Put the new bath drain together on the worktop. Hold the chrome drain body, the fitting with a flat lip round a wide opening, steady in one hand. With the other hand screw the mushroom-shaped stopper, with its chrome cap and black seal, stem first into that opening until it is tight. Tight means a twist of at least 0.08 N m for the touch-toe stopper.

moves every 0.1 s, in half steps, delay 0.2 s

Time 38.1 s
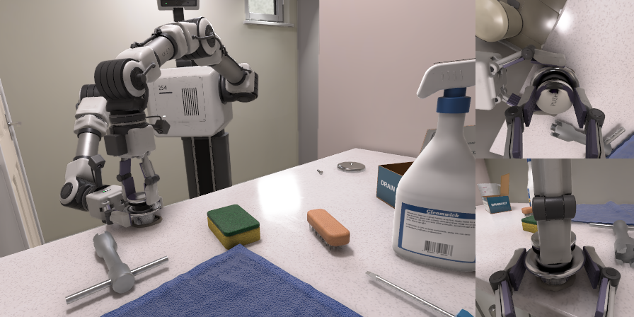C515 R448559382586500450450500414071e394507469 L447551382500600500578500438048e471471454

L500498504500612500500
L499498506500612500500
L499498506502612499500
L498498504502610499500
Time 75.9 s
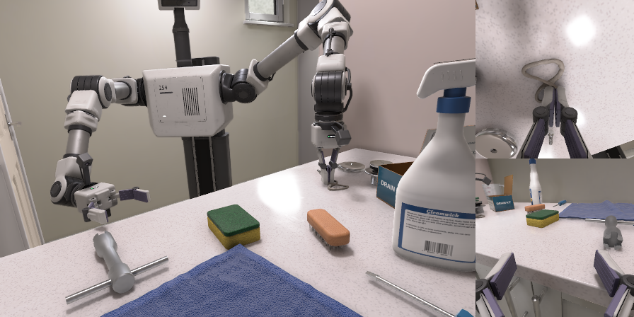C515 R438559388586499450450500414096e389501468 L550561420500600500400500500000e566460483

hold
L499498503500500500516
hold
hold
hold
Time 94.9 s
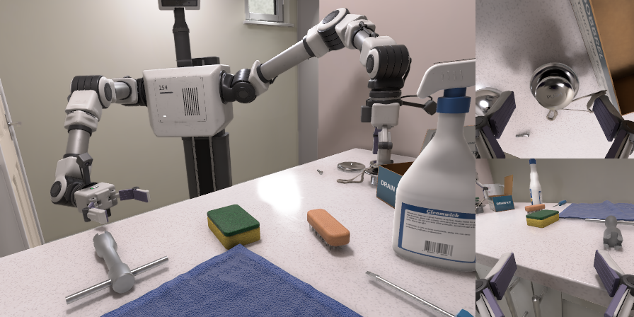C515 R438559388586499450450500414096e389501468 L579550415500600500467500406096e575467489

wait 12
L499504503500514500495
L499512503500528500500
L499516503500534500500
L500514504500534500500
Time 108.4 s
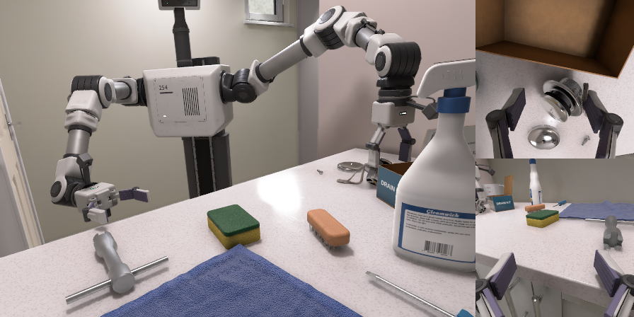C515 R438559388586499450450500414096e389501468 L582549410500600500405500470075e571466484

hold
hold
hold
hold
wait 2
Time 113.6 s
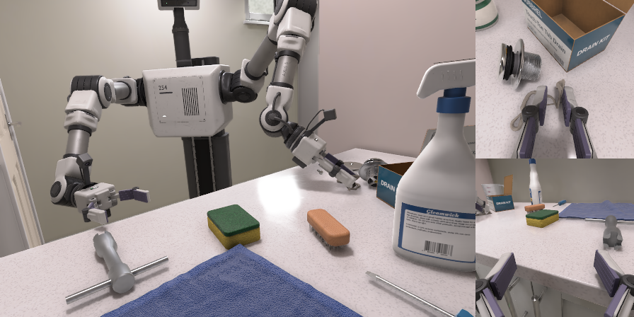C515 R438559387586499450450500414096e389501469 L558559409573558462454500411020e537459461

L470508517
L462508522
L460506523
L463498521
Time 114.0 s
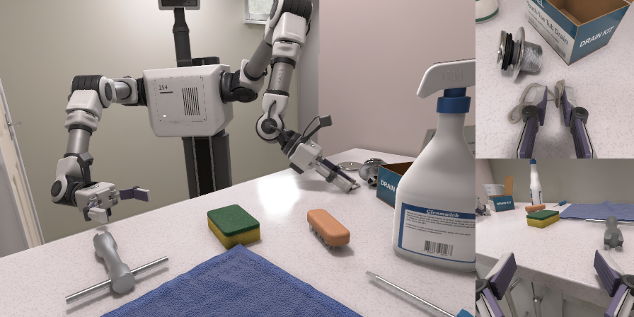C515 R438559388586499450450500414096e389501468 L555561410574556462454500411020e531459459

L468488520
L476474515
L488462510
L491460508
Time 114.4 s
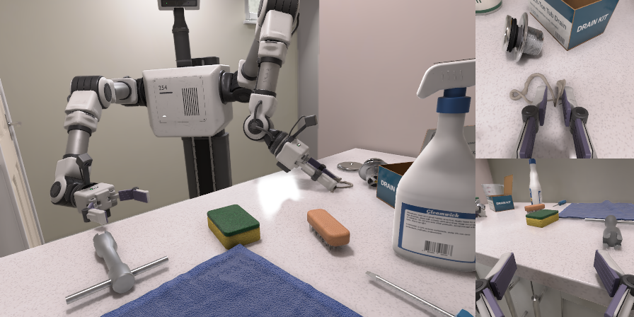C515 R438560387586499450450500414096e389501469 L549560414573557463454500411020e526456459

L493466507
L495478503
hold
hold
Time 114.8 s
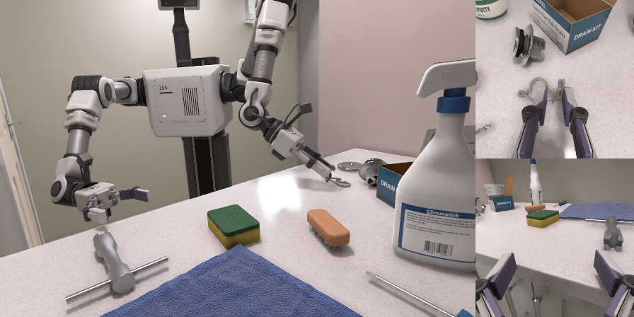C515 R438559388586499450450500414096e389501469 L546552415573558463454500411020e525449464

hold
hold
L498498504
hold
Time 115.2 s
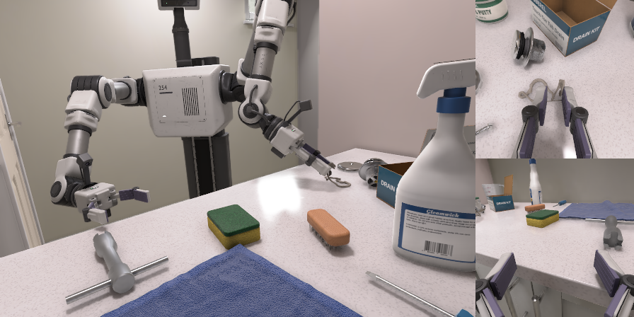C515 R438559388586499450450500414096e389501469 L546552415573558463455500411020e525449464

hold
hold
hold
hold
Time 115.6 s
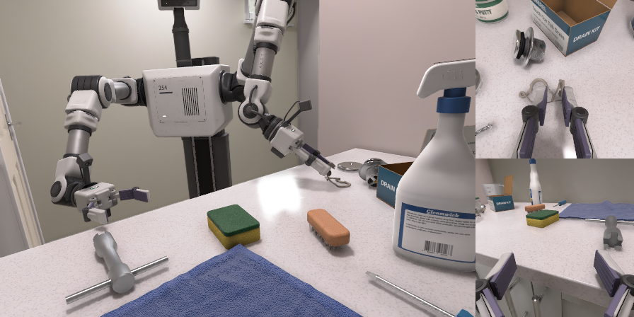C515 R438559388586499450450500414096e389501469 L546552415573558463455500411020e525449464

hold
hold
hold
hold
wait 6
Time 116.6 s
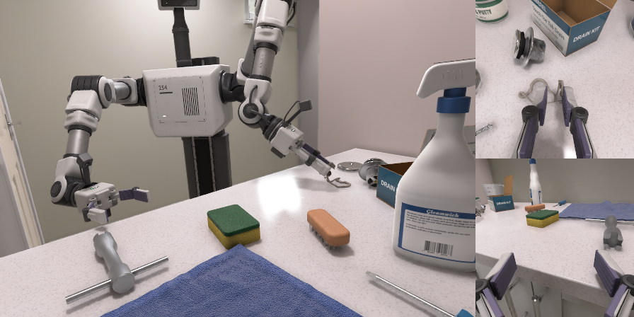C515 R438559388586499450450500414096e389501469 L546552415573558463455500411020e525449464

hold
hold
hold
hold
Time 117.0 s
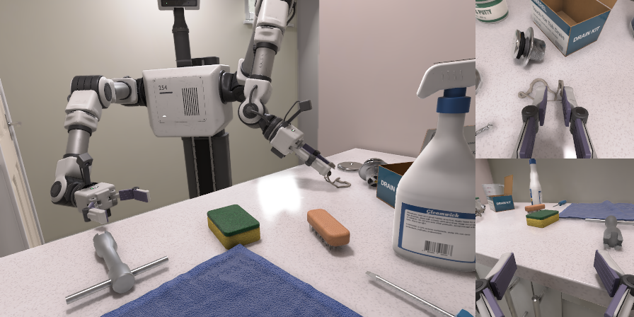C515 R438559388586499450450500414096e389501469 L546552415573558463455500411020e525449464

hold
hold
hold
hold
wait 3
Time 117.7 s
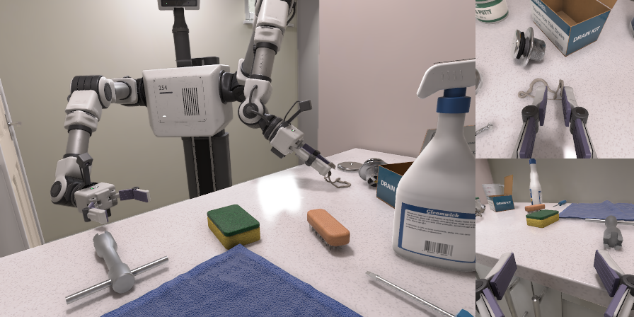C515 R438559388586499450450500414096e389501469 L546552415573558463455500411020e525449464

hold
hold
hold
L514506491
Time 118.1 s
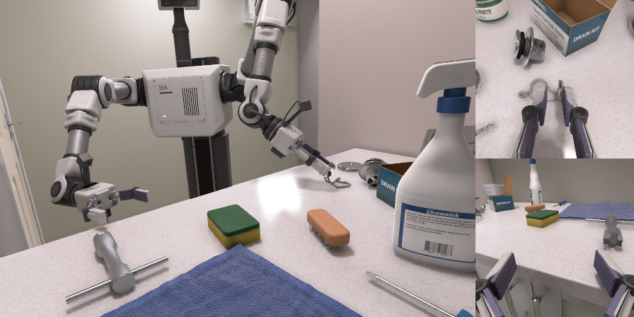C515 R438559388586499450450500414096e389501469 L546552415573558463455500411020e525449464

L529518482
L534532479
L527538483
L514532491
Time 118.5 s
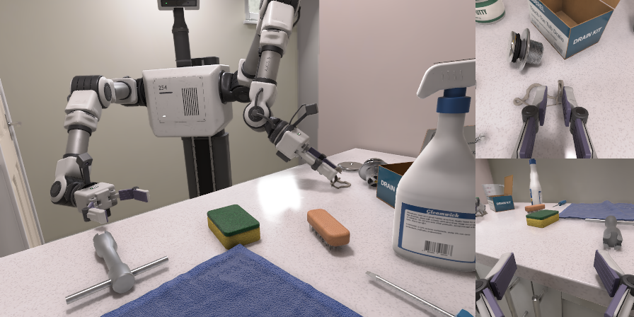C515 R438559388586500450450500414096e389501469 L551556411573558463455500411020e530454462

L502520499
L497508502
L498500504
L498470504
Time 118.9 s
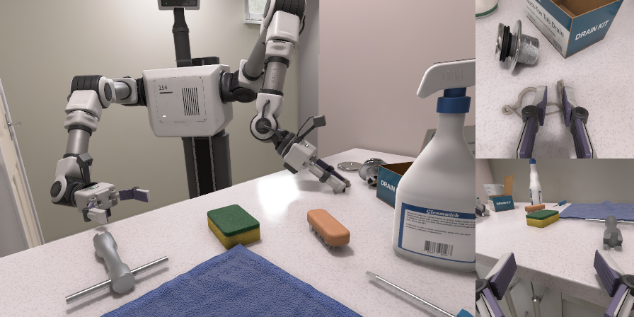C515 R438559388586499450450500414096e389501468 L553561410573557463455500411020e530458459

L499434503
L498412504
L499408506
L499410503
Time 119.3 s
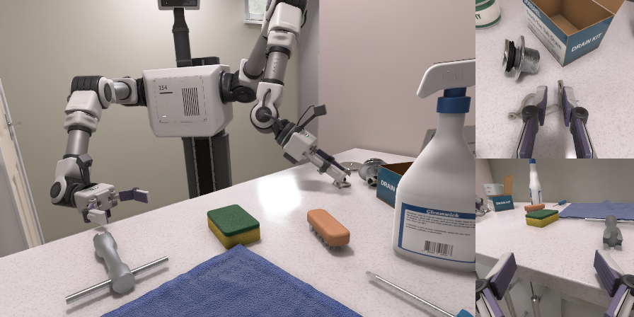C515 R438559387586499450450500414096e389501468 L553550410572558463454500411020e533450466

L501422502
L498452501
L498482501
L498496501499500498500
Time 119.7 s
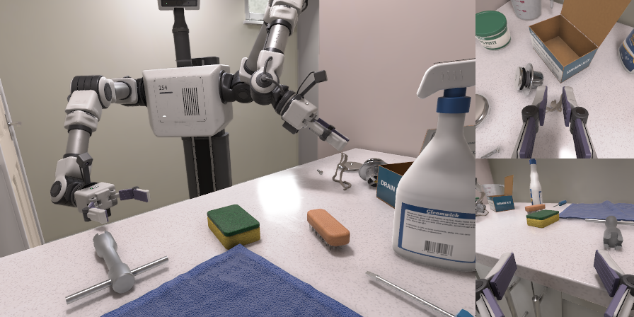C515 R438559388586499450450500414096e389501469 L553535410572558463454500411020e536443474

hold
hold
hold
hold
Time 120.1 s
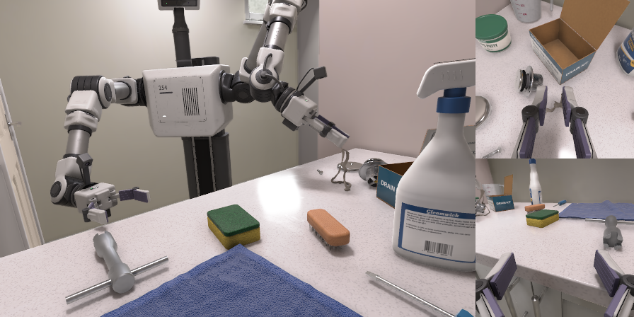C515 R438559388586499450450500414096e389501468 L553534410573558463454500411020e536441475

hold
L499498503
hold
hold
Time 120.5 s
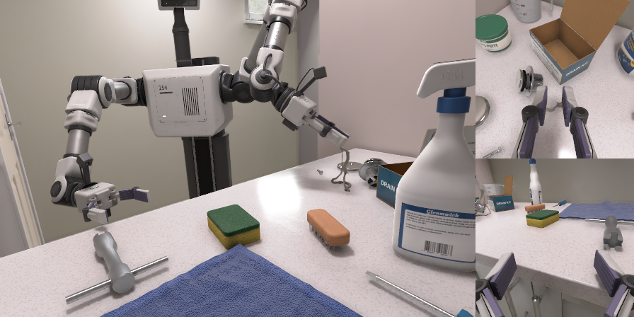C515 R438559388586499450450500414096e389501469 L553534410573558463454500411020e536441475

hold
hold
hold
hold
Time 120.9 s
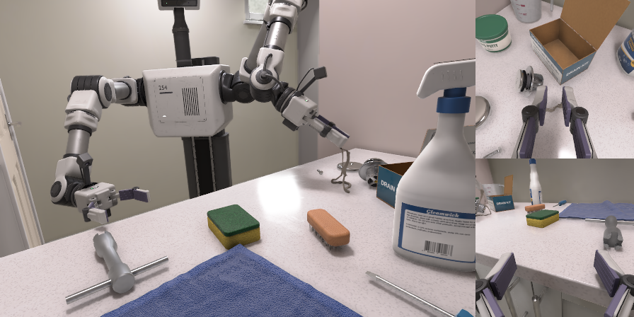C515 R438559388586499450450500414096e389501469 L553534410573558463454500411020e536442475

L507500507498490511540
L516502511496478519540
L522502512494474525540
L525502513494472525540
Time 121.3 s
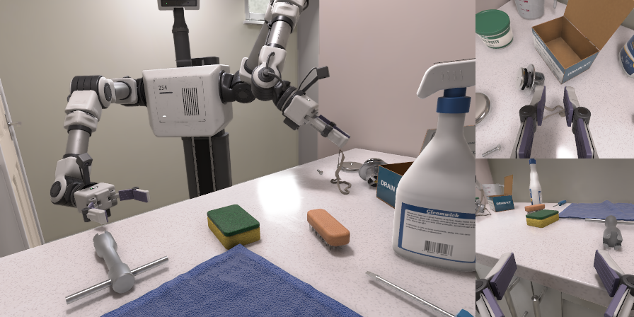C515 R438559388586499450450500414096e389501469 L554535410571561466459497409033e537442476

L523500514494472525524
L520502513496474524500
L520502513496474524500
L522500512494472525500
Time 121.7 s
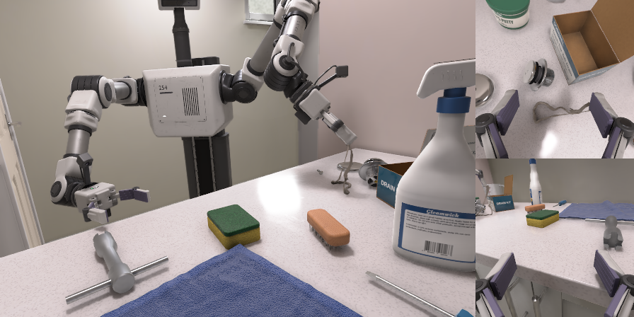C515 R438559388586499450450500414096e389501468 L560536413563574479483487402088e548444481

L522500512494472525500
L522502512494474525500
L520502513495474522500
L520500513495474522500
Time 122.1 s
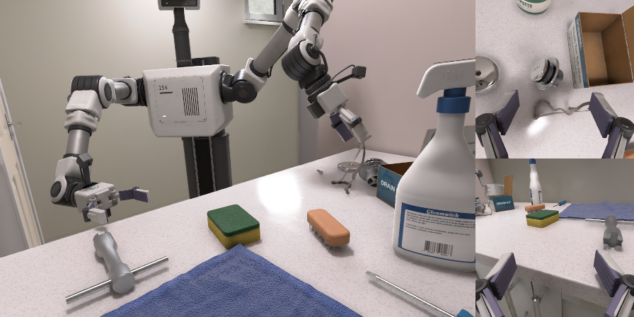C515 R438559388586499450450500414096e389501469 L565537415551585487506482402088e558448485

L521500510494474525500
L522502512494472525500
L522502512496472524500
L519502512496474524500
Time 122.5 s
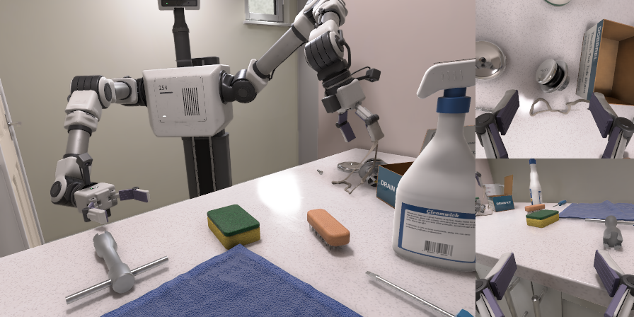C515 R438559388586499450450500414096e389501468 L570538417537593493529482406088e567453490

L518504510493474523500
L520506509493472523500
L520508506496474524500
L518512503496474524500
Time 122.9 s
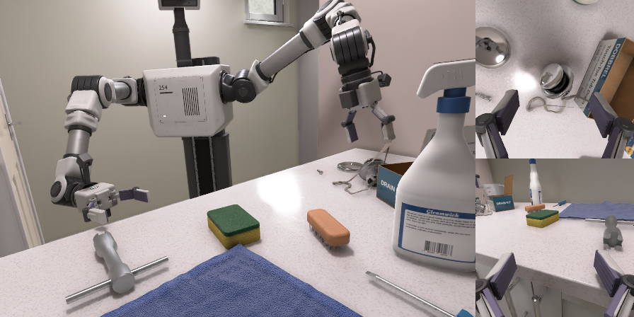C515 R438559388586499450450500414096e389501468 L575539418520598495550486415088e575460495

L515514498493474523500
L512516497493472523500
L510516496496474524500
L507514496497478521500
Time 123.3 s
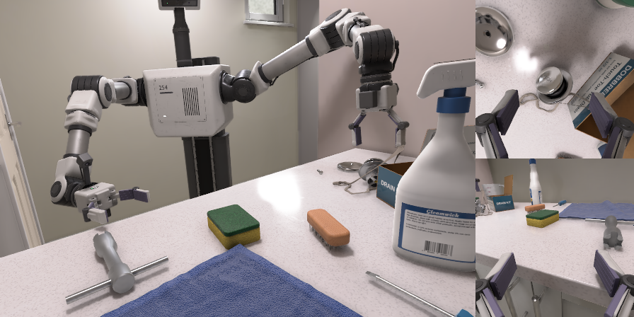C515 R438559388586499450450500414096e389501468 L579543417502600494568494427088e580467497

L503508498496486512500
hold
hold
hold
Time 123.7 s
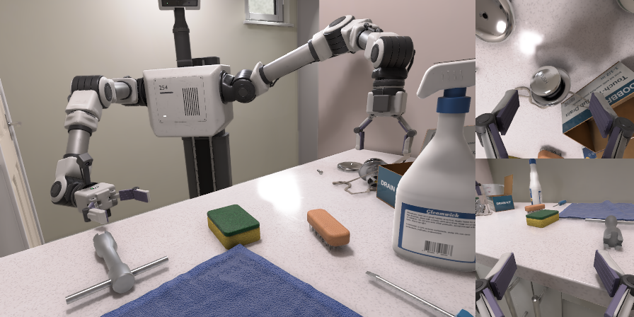C515 R438559388586499450450500414096e389501468 L580545416493599492576501435088e581470497

hold
hold
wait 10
L492504503500486500500
L487510501500470500500
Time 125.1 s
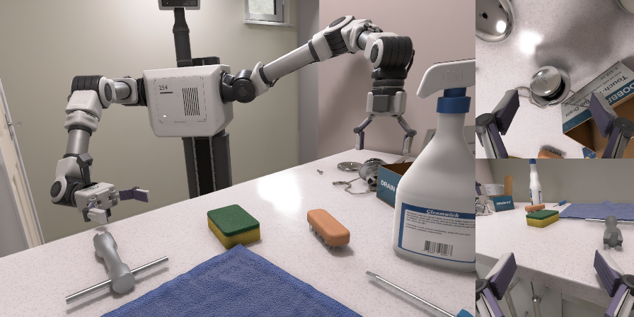C515 R438559388586499450450500414096e389501468 L580545416493599492576500435088e582470497

L485514502500464500500
L486514504500464500500
L489516505500466500500
L491518501498470501500
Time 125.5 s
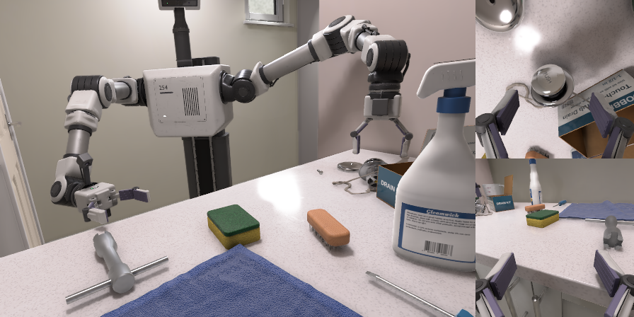C515 R438559388586499450450500414096e389501468 L577548416495599491588500453088e581470497

L494526502498482501500
L496534500
L497534499
L498526501500500500500
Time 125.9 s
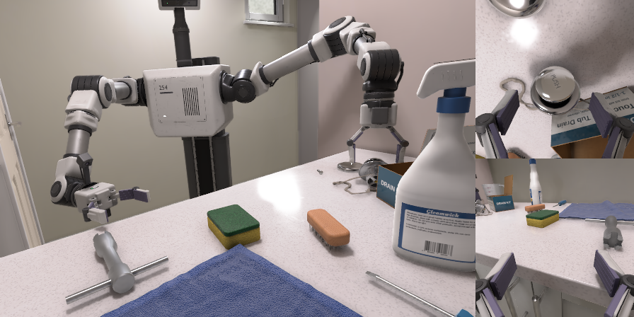C515 R438559388586499450450500414096e389501468 L576553415496599490595501469088e581472495

L498514504
hold
hold
L498496504500500500471
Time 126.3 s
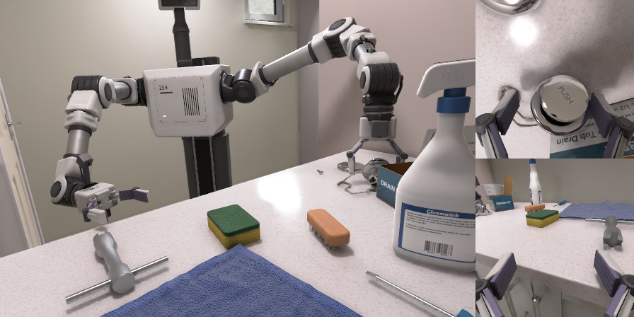C515 R438559388586499450450500414096e389501468 L576559415496599490595501469088e580473493

hold
hold
hold
hold
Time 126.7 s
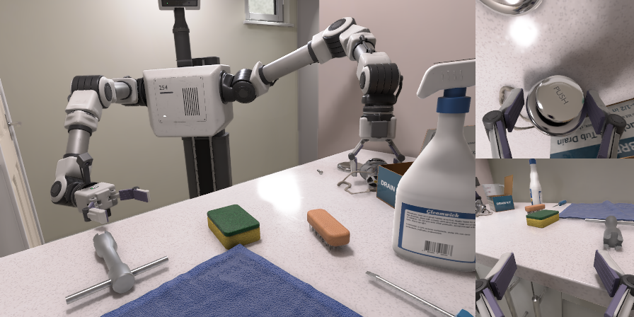C515 R438559388586499450450500414096e389501468 L576559415496599490595501469071e580472493

hold
hold
hold
L499498506
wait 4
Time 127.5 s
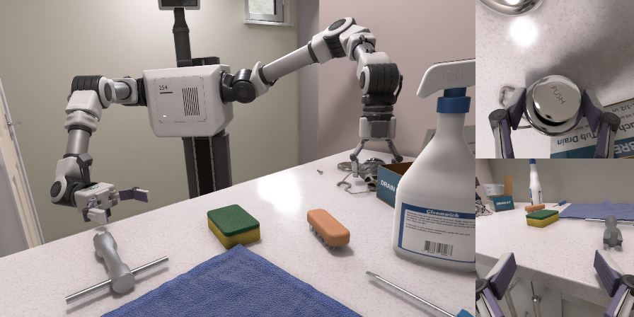C515 R438559388586499450450500414096e389501468 L576559415496599490595501469071e580473493

hold
L499488506
L499478506
L498474504503506493500
L499476506509514487500
L499478506514520481500
L499478503516524480500
